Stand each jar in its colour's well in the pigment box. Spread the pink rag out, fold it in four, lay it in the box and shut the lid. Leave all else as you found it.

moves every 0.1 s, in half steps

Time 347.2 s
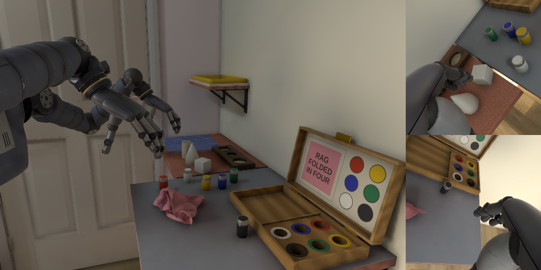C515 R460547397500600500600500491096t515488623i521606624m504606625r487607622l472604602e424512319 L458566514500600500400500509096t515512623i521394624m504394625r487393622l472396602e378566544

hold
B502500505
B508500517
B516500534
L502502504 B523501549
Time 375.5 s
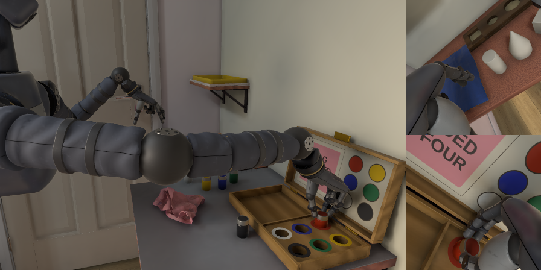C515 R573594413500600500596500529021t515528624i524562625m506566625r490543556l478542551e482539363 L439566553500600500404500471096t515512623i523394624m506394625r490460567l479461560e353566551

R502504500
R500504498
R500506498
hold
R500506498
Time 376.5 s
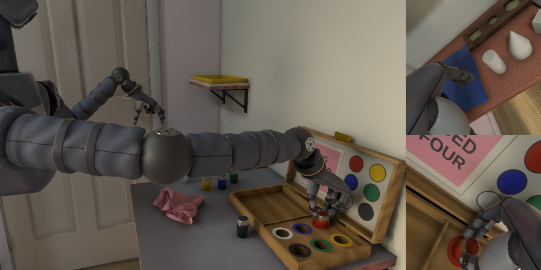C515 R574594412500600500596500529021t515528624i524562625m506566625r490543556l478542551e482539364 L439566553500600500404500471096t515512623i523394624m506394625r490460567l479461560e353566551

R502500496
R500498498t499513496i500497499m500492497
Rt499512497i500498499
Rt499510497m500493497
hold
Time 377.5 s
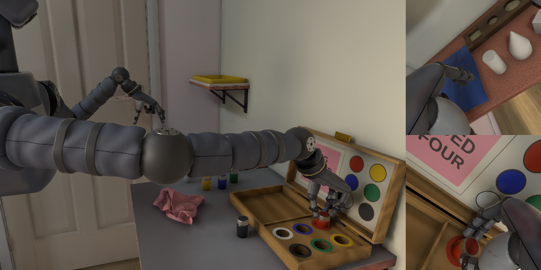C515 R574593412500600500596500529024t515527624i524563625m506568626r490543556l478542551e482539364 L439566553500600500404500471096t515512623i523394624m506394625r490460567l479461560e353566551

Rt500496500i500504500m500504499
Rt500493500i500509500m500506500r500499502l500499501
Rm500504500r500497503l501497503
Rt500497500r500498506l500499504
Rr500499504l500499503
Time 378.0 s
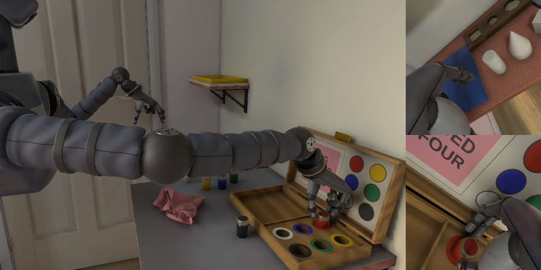C515 R574594412500600500596500529038t515520624i524573625m506574625r490540560l478540554e482539364 L439566553500600500404500471096t515512623i523394624m506394625r490460567l479461560e353566551

Rl501499506
R500492500500498500500r500500502
R500478500500496500500r500500502
R492458505500490500500r500500502
R478442516500482500500r500500502
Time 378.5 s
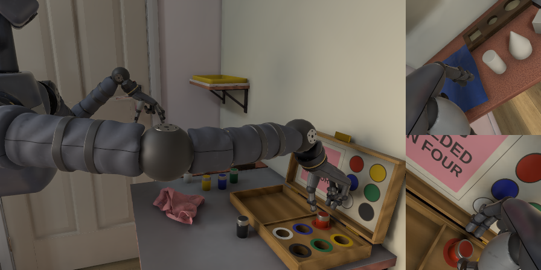C515 R572587413500600500594500535038t515520624i524573625m506574625r490541564l479539559e482537362 L439566553500600500404500471096t515512623i523394624m506394625r490460567l479461560e353566551

R459448533500478500500r500500502
R435474553500478500500r500500502
R420496565500478500500
R418502567500478500500
R420500567500478502500
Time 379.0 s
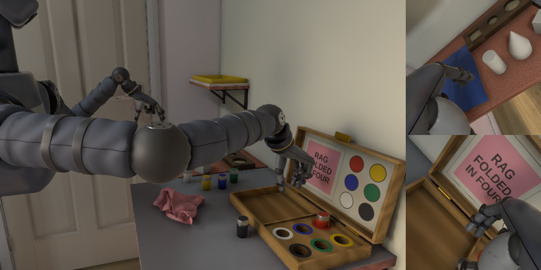C515 R554582429501600500584499554038t515520624i524573625m506574625r490540566l479539559e481534354 L439566553500600500404500471096t515512623i523394624m506394625r490460567l479461560e353566551

R418500567500478502500
R418500567502478502500
R420500567502478500500
R420500567500478500500
R418500567500478502500
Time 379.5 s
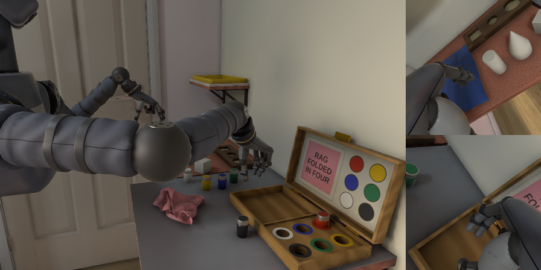C515 R534582445501600500573499569038t515520624i524573625m506574625r490540566l479539559e481534356 L439566553500600500404500471096t515512623i523394624m506394625r490460567l479461560e353566551

R418500567500478502500
R418500565500480500500
R418500567500478500500
R420500567502478500500
R424508564502478502500
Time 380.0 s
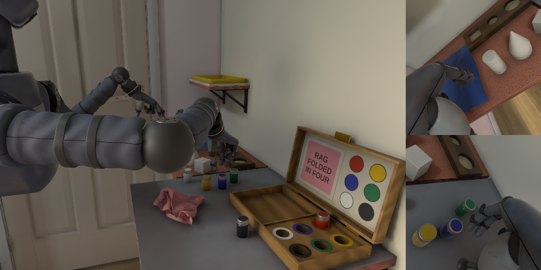C515 R509582466501600500555499583038t515520624i524573625m506574625r490540566l479539559e482534365 L439566553500600500404500471096t515512623i523394624m506394625r490460567l479461560e353566551

R433524554500478502500
R452534538500480500500
R478534518500486500500
R496524504
R500512500502498500500
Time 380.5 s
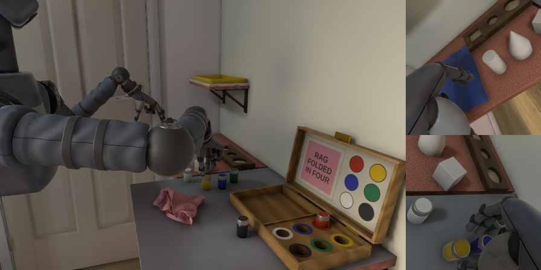C515 R501590473500600500544500590038t515520624i524573625m506574625r490540566l479539559e482539371 L439566553500600500404500471096t515512623i523394624m506394625r490460567l479461560e353566551

hold
hold
hold
R500512500
R500524500
R500530498
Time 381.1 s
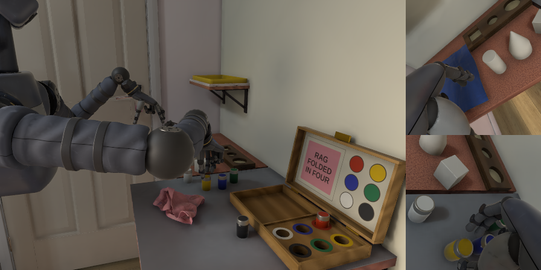C515 R501592473500600501544499590038t515520624i524573625m506574625r490540566l479539559e482540371 L439566553500600500404500471096t515512623i523394624m506394625r490460567l479461560e353566551

R500528498
R500518500
hold
hold
Rt500503500i499496500m500496500
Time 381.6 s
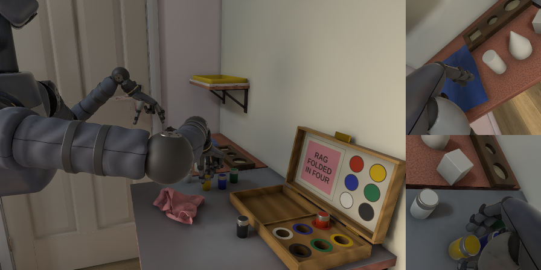C515 R501596473500600501544499590038t515520624i524573625m506574625r490540566l479539559e481542371 L439566553500600500404500471096t515512623i523394624m506394625r490460567l479461560e353566551

Rt500511500i499488500m500488500
Rm500488500
Rt500510500i500495500m500495500
Rt501502499m500499499
Rt501510497i499496498m500496497r500500498l500501498
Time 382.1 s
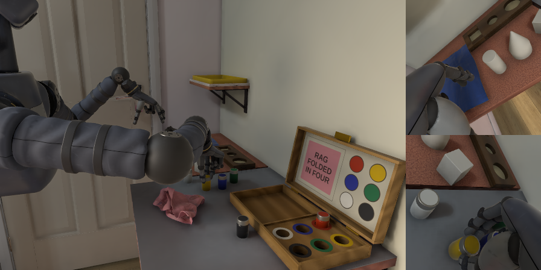C515 R501596473500600501544499590025t515526625i524566626m506566626r490540566l479539559e482542371 L439566553500600500404500471096t515512623i523394624m506394625r490460567l479461560e353566551

Rt502516495i499492497m499492496r500500497l501500497
Rt502518495i499491498m499491497l501500497
R500496500t501518495i499491498r500500497l501500497
R500486500500502500500m500491497r500500497
R500468498500506500500l500500498
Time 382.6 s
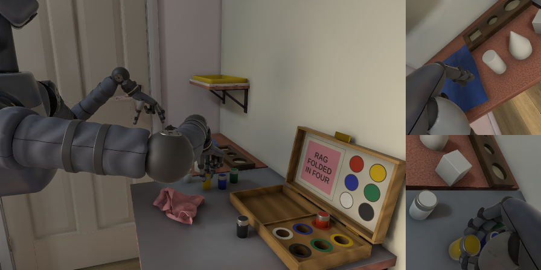C515 R501595473500600501545499589022t515527624i524564626m506565625r490540561l479539555e482542371 L439566553500600500404500471096t515512623i523394624m506394625r490460567l479461560e353566551

R502442496500514500500r500500497l500500498
R509422491500520500500
R531434469500524500500r500501497l500501498
R555460445498524500500
R570482430498524500500
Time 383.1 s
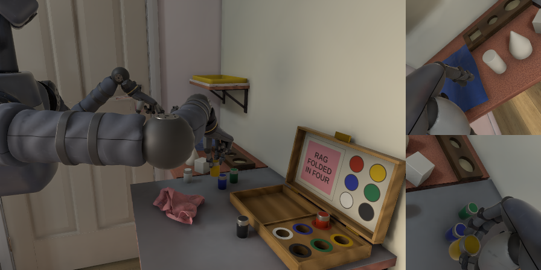C515 R509580464500600500562500578022t515527624i524564626m506565625r490541557l479540552e482533366 L439566553500600500404500471096t515512623i523394624m506394625r490460567l479461560e353566551

R575494426500524500500r499501499l500501499
R575500426500522500500
R575500428500522500500
R575500428500522500500i498491497r500501499l500501499
R575500426500522500500
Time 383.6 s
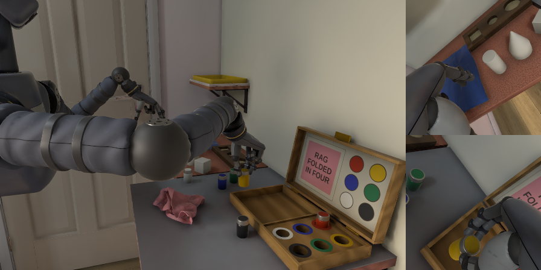C515 R530580444500600500578500563022t515527624i523564625m506565625r490542556l478541551e481533354 L439566553500600500404500471096t515512623i523394624m506394625r490460567l479461560e353566551

R573500426500522500500
R573500428500524500500
R575500428500524500500
R575498428498522500500
R575498426498522498500
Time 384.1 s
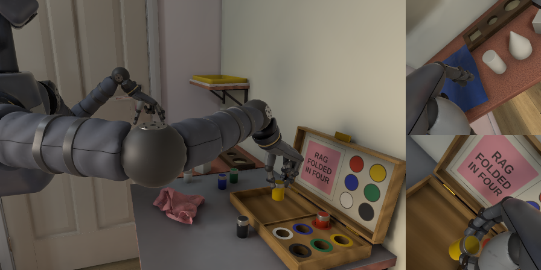C515 R548580426499600500589501547022t515527624i523564625m506565625r490542556l478542551e480533349 L439566553500600500404500471096t515512623i523394624m506394625r490460567l479461560e353566551

R573498426500522498500
R573500426500522500500
R575500428500524500500
R574500430500524498500
R570502432498522498500
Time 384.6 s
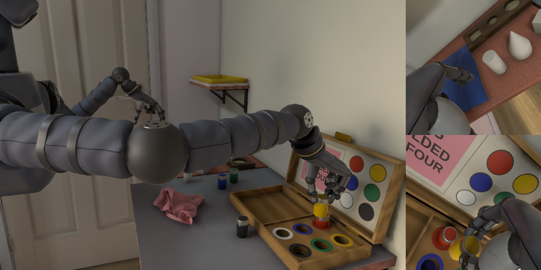C515 R571580403500600500597500524022t515527624i523564625m506565625r490542556l478542551e480533351 L439566553500600500404500471096t515512623i523394624m506394625r490460567l479461560e353566551

R559518441498522500500
R544534456500522500500
R524540478500516498500
R508534495498508498500
R500518500498504498500
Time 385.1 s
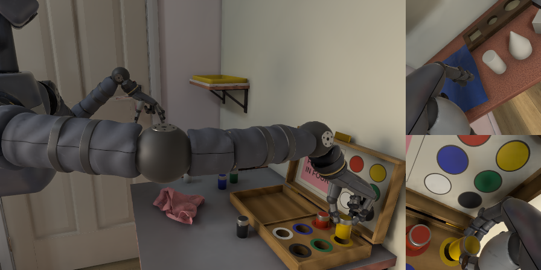C515 R579588395500600500599500510022t515527624i523564625m506565625r490542556l478542551e481536359 L439566553500600500404500471096t515512623i523394624m506394625r490460567l479461560e353566551

hold
hold
hold
R500508502
R502516504
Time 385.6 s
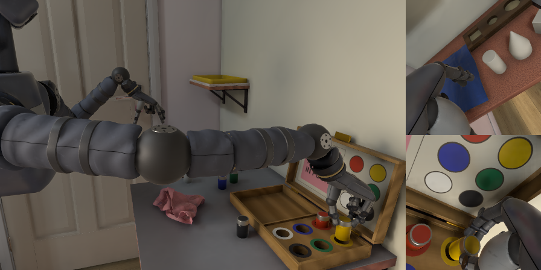C515 R579589395500600500600500509022t515527624i523564625m506565625r490542556l478542551e481537359 L439566553500600500404500471096t515512623i523394624m506394625r490460567l479461560e353566551

R500522502
R500522500
R500522500
R500518500
R500510500
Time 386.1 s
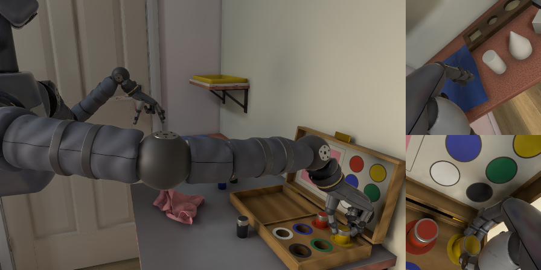C515 R579595395500600500600500509022t515527624i523564625m506565625r490542556l478542551e481539360 L439566553500600500404500471096t515512623i523394624m506394625r490460567l479461560e353566551

hold
hold
Rt500514496i499493498m500494498
Rt500505499i500498499m500498499
Rt500499500i500501500m500501500
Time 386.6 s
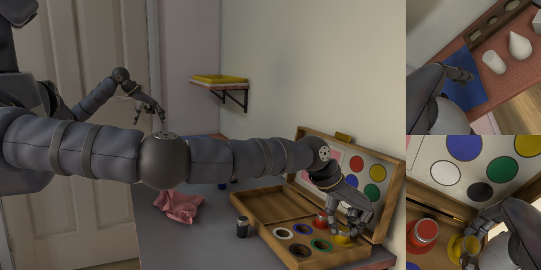C515 R579595395500600500600500509024t515527624i523565625m506565625r490542556l478542551e481540360 L439566553500600500404500471096t515512623i523394624m506394625r490460567l479461560e353566551

Rt500498500i500502500m500502500
Rt500497500i500503500m500503500
R500500500t500496500i500504500m500504500
Rt500494500i500507500m500507500r500500503l500498504
Rt501496500r500499504l500499503
Rr500498507l501498506
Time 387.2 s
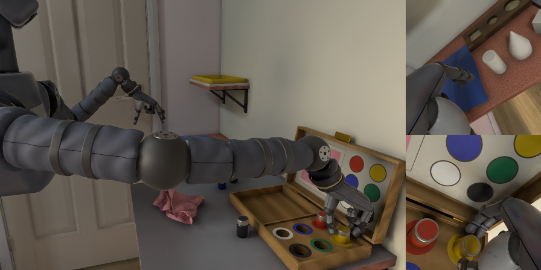C515 R579595395500600500600500509038t515520624i523573625m506573625r490542559l478540553e481540360 L439566553500600500404500471096t515512623i523394624m506394625r490460567l479461560e353566551

Rr500500504l501500503
R498498500r500500504l500500503
R500486500r500500502l500500502
R500468502500498500500r500500502
R493446511500494500500r500500502
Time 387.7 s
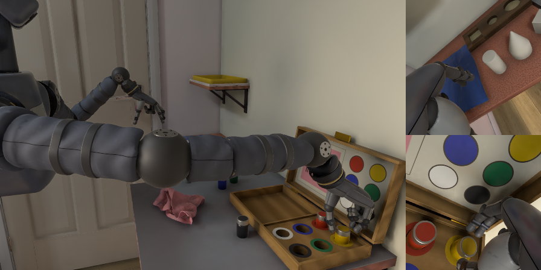C515 R579592396500600500599500510040t515520624i523574625m506574625r490541564l478540558e481538360 L439566553500600500404500471096t515512623i523394624m506394625r490460567l479461560e353566551

R484432527500490502500r500499501l500500501
R467452553500490502500r500499501
R453482580500490500500
R446500592500492500500
R446500592500492500500l501499501
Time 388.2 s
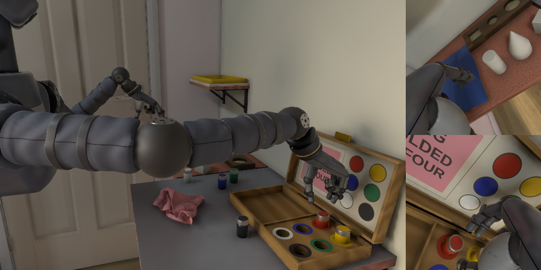C515 R569582412500600500598500519040t515520624i523574625m506574625r490540566l478540559e481533358 L439566553500600500404500471096t515512623i523394624m506394625r490460567l479461560e353566551

R446500592502490500500
R446500592502490500500
R446500592500492502500
R446500592500492502500
R446500592500490500500
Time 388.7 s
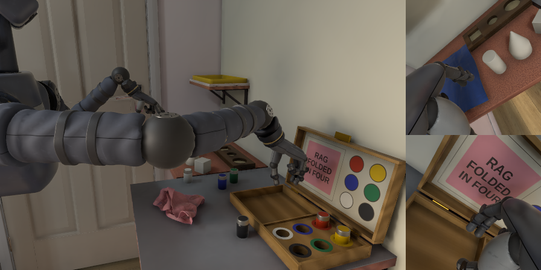C515 R554582438500600500596500527040t515520624i523574625m506574625r490540566l479539560e482532366 L439566553500600500404500471096t515512623i523394624m506394625r490460567l479461560e353566551

R446500592500490500500
R446500592500492500500
R446500592500492500500
R446500592500490500500
R446500590500490500500
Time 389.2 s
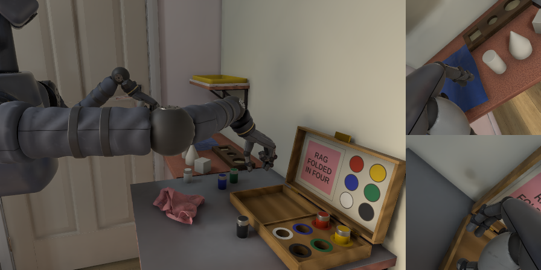C515 R540582464500600500594500535040t515520624i523574625m506574625r490540566l479539560e482532381 L439566553500600500404500471096t515512623i523394624m506394625r490460567l479461560e353566551

R446500590500492500500
R448502590500492500500
R453514582502490500500
R460530567502490500500
R477536538500492500500
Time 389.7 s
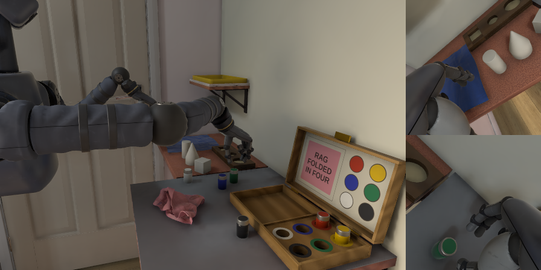C515 R526586486500600500590500543040t515520624i523574625m506574625r490540566l479539560e477534399 L439566553500600500404500471096t515512623i523394624m506394625r490460567l479461560e353566551

R493532513
R500518500
hold
hold
R500512500
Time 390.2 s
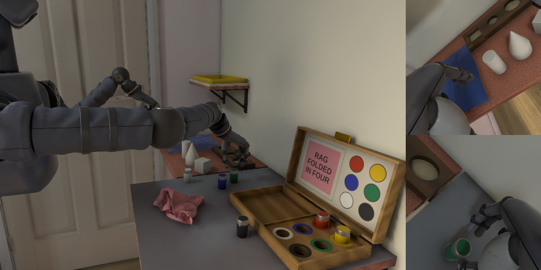C515 R525590488500600500589500545040t515520624i523574625m506574625r490540566l479539560e476536401 L439566553500600500404500471096t515512623i523394624m506394625r490460567l479461560e353566551

R502524498
R500530498
R500526500
R500516500
hold
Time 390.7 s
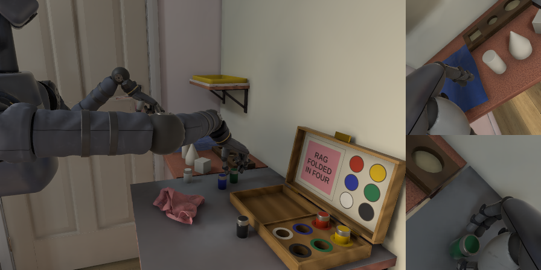C515 R525597488500600500589500545040t515520624i523574625m506574625r490540566l479539560e476539401 L439566553500600500404500471096t515512623i523394624m506394625r490460567l479461560e353566551

hold
R500500500t500504500i500496500m500495500
Rt500512500i500488500m500488500
Ri500488500m500488500
Rt500510500i500495500m500494500
Rt500503499i500499499m500498499
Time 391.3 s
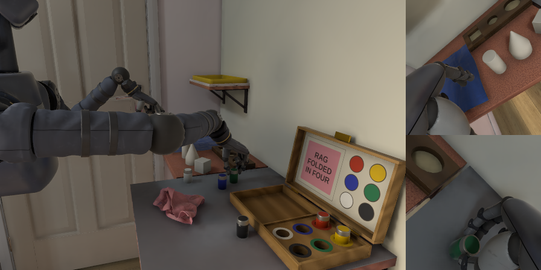C515 R526597488500600500589500545024t515526625i524565626m506565626r490540566l479539560e476539401 L439566553500600500404500471096t515512623i523394624m506394625r490460567l479461560e353566551

Rt501510497i499496498m500496497r500500498l500501498
Rt501516494i499491497m500491495r500500497l501500497
Rt501518494l501500497
R500496498t501518495i499490498m500490497r500500497l501500497
R500484498500502500500r500500497
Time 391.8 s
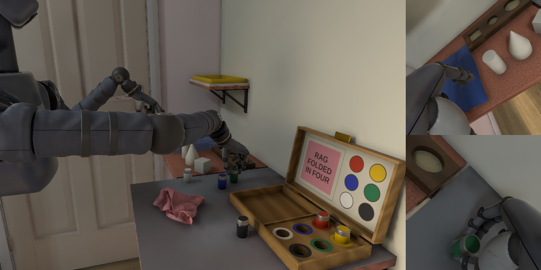C515 R526597488500600500589500545023t515528624i524565625m506565625r490540563l479539556e476539401 L439566553500600500404500471096t515512623i523394624m506394625r490460567l479461560e353566551

R500466498500506500500l500500498
R503438494500512500500r500500497l500500498
R505420484500518500500
R518434451500522500500t502519494r500501497l500501498
R533464419500524500500
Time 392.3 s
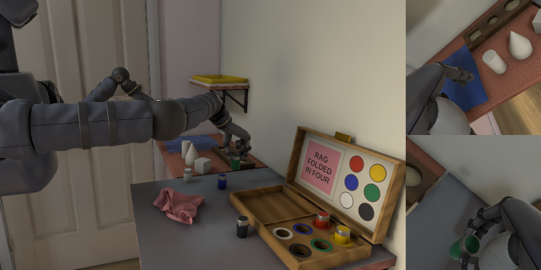C515 R527581483500600500594500533022t515527624i524564626m507565626r490540559l479540553e478530398 L439566553500600500404500471096t515512623i523394624m506394625r490460567l479461560e353566551

R543488401500524500500
R543498397500522502500r499501499l500501499e519504423
R541500399500520502500
R541500401500520500500
R541500399500522500500t503518495i498491497r500501499l500501499
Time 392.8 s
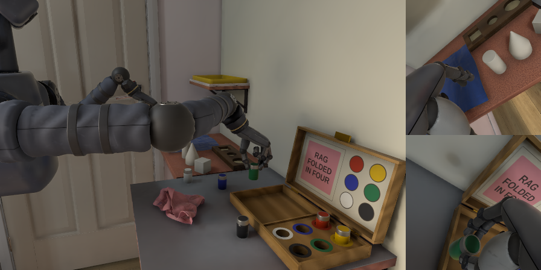C515 R539580456500600501599500512022t515527624i524564626m507565626r490541557l478541552e482530377 L439566553500600500404500471096t515512623i523394624m506394625r490460567l479461560e353566551

R543498399500522500500
R543500399498520500500
R541500399498520500500
R541500399500522500500
R541498399500522500500
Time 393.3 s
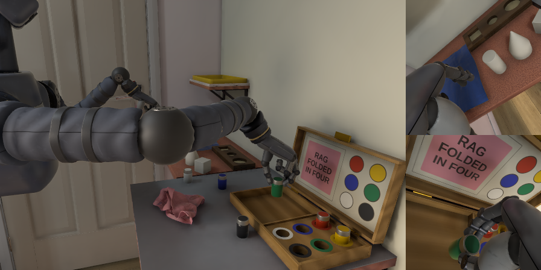C515 R550580427500600500600500491022t516527624i524564626m507564626r490542556l478542551e482529360 L439566553500600500404500471096t515512623i523394624m506394625r490460567l479461560e353566551

R541498399500520500500
R541500399500520500500
R541500401500522500500
R541502403498522500500
R535518417498520500500
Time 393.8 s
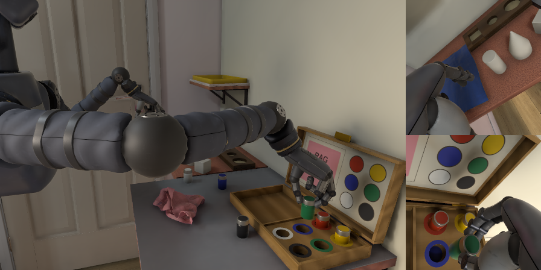C515 R561580400500600500596500471022t516527624i524564626m507564626r490542556l478542551e480529349 L439566553500600500404500471096t515512623i523394624m506394625r490460567l479461560e353566551

R526534436500520500500
R515538463500516500500
R505532488500510500500
R500520502
hold
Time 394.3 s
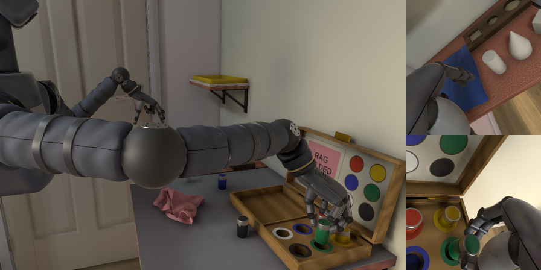C515 R565589391499600501592501460022t516527624i524564626m507564626r490542556l478542551e479533349 L439566553500600500404500471096t515512623i523394624m506394625r490460567l479461560e353566551

Rt501519494m499491496r500501499
hold
hold
R500506498
R500514498
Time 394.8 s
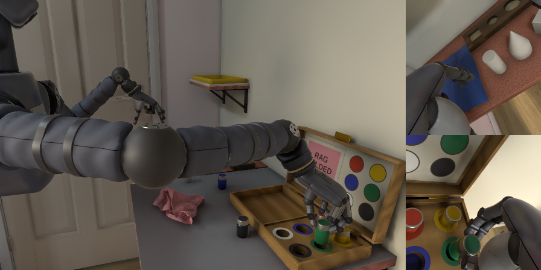C515 R565589391500600500592501460022t516527624i524564625m506564625r490543556l478542551e479533349 L439566553500600500404500471096t515512623i523394624m506394625r490460567l479461560e353566551

R500522498
R500524500
R498522500
R498518500
R500510500
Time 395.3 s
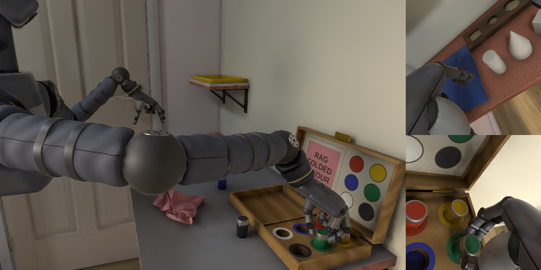C515 R565594391500600500592501460022t516527624i524564625m506564625r490543556l478542551e479536349 L439566553500600500404500471096t515512623i523394624m506394625r490460567l479461560e353566551

hold
Rt500518494
hold
Rt500514496i499493498m500493497
Rt501505499i500498499m500498499
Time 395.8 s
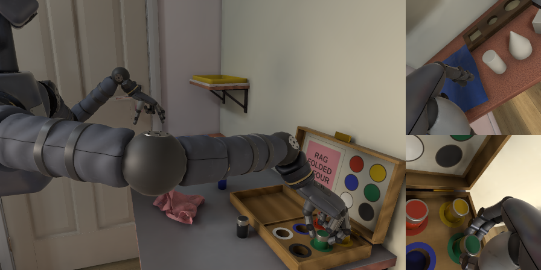C515 R565595391500600500592501460022t515527624i524564625m506565625r490543556l478542551e479536349 L439566553500600500404500471096t515512623i523394624m506394625r490460567l479461560e353566551

Rt501499500i500501500m500501500
Rt501498500i500502500m500502500
Rt501497500i500503500m500503500
Rt500496500i500504500m500504500
Rt500494500i500507500m500507500r500498504l501498502
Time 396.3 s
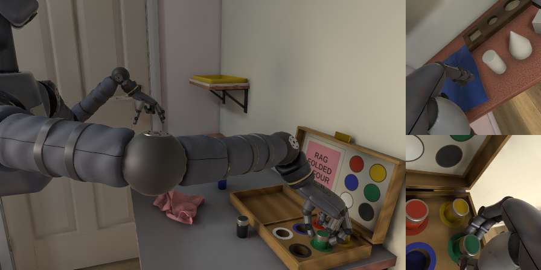C515 R565595391500600500592501460029t516524624i524567625m506568626r490543556l478542551e479536349 L439566553500600500404500471096t515512623i523394624m506394625r490460567l479461560e353566551

Rt499496500r500499503l500499503
Rr500498507l501498506
Rr500499504
R500498500l500499502
R500484500500496500500r500500502l500500502
